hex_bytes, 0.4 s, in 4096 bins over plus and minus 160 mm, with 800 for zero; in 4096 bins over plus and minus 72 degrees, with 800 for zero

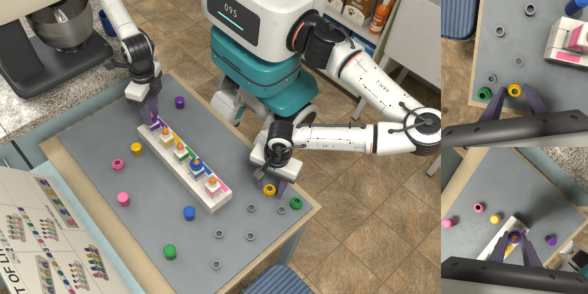R -201 907 744, 0 100 0, 32 0 95, 33. L 149 994 544, 1 100 0, -88 0 48, 52. Base. Camera 1019, 1 82 57, 100 -1 0

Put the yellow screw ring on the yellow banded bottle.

8008008008008008009F2800800800800800800D08800800800
